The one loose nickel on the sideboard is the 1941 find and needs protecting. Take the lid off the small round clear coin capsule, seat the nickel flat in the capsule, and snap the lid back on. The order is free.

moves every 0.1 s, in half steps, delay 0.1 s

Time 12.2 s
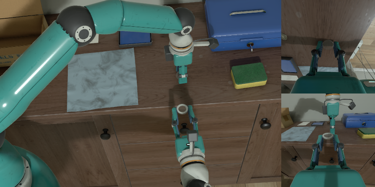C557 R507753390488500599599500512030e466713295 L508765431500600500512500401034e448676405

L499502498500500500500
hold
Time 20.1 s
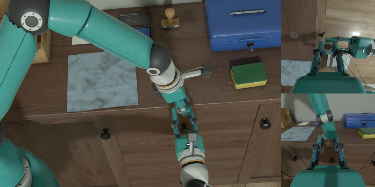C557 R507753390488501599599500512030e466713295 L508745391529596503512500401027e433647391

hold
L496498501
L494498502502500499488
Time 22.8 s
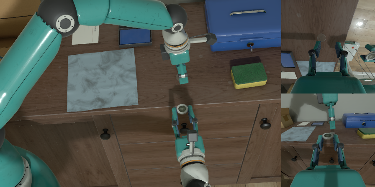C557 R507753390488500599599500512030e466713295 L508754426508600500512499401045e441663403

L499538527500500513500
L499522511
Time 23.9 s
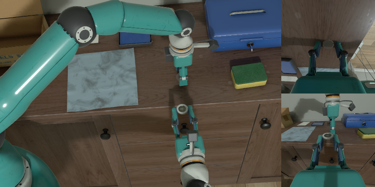C557 R507753390488500599599500512030e466713295 L508766431500600500512500401045e448677406

hold
L500498500500500500481
hold
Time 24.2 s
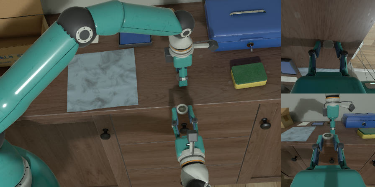C557 R507753390488500599599500512030e466713295 L508766431500600500512500401045e448677406

hold
hold
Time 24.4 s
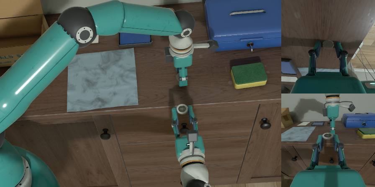C557 R507753390488500599599500512030e466713295 L508766431500600500512500401044e448677406

hold
hold
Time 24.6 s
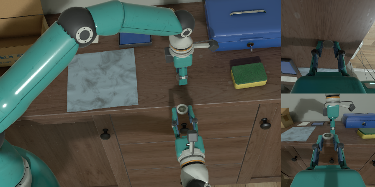C557 R507753390488500599599500512030e466713295 L508766431500600500512500401034e448677406

hold
L498500501500500500490
hold
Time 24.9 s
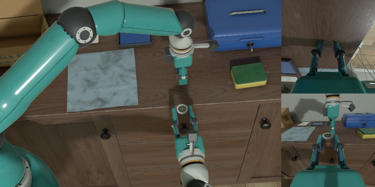C557 R507753390488500599599500512030e466713295 L508766431500600500512500401034e448677406

hold
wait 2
L499480498
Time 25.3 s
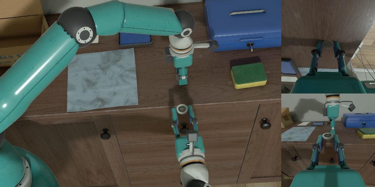C557 R507753390488500599599500512030e466713295 L508766431500600500512500401034e448677406

L498458491
L497436471
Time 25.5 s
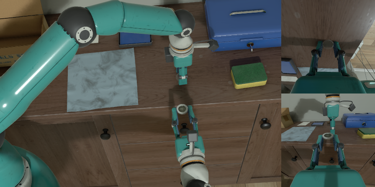C557 R507753390488500599599500512030e466713295 L508765431500600500512500401034e448676405

L497426450
L498426436
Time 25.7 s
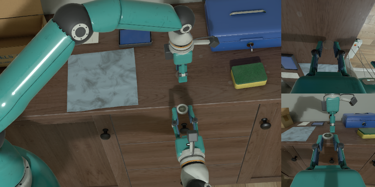C557 R507753390488500599599500512030e466713295 L508758428500600500512500401034e446671404

L496434427
L495444420
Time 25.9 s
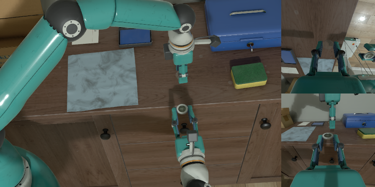C557 R507753390488500599599500512030e466713295 L508750421500600500512500401034e444665400

L497454413
L496472409
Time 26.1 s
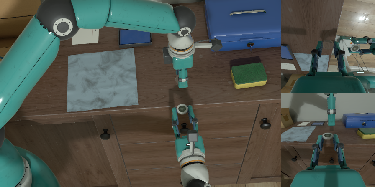C557 R507753390488500599599500512030e466713295 L507744412500600500512500401034e442659396

L496492412
L497508432
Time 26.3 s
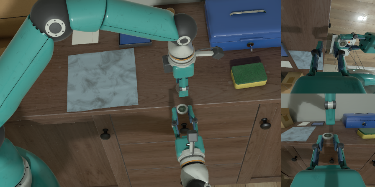C557 R507753390488500599599500512030e466713295 L507741402500600501512500401034e441655392

L498518454
L499516477
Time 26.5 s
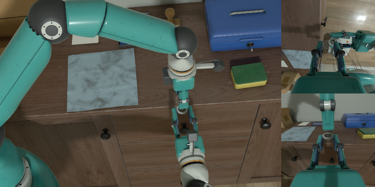C557 R507753390488500599599500512030e466713295 L507742394500600501512501401034e441653390

L499510493
hold
